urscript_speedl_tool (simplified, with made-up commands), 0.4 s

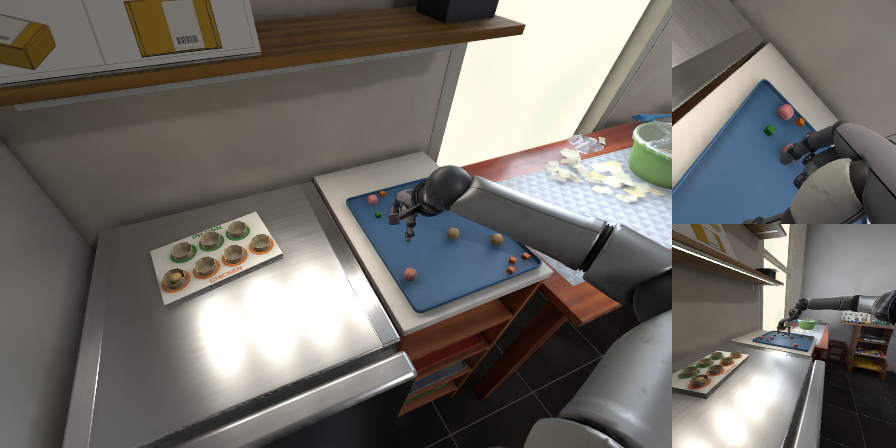R 142 489 486, 0 100 0, -22 0 98, 38, tips 12 4 104, 12 74 106, 6 36 62, -8 34 55. Base. Camera 563, 0 71 71, 100 0 0

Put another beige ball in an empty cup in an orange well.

speedl(in_tool([-0.223, 0.004, 0.009, 0.01, 0.00, 0.14]), a=5)
rq_move(135)
set_thumb([0.000, 0.000, 0.000])
set_index([0.000, 0.000, 0.000])
set_middle([0.000, 0.000, 0.000])
set_ring([0.000, 0.000, 0.000])
set_base([0.000, 0.000, 0.000])
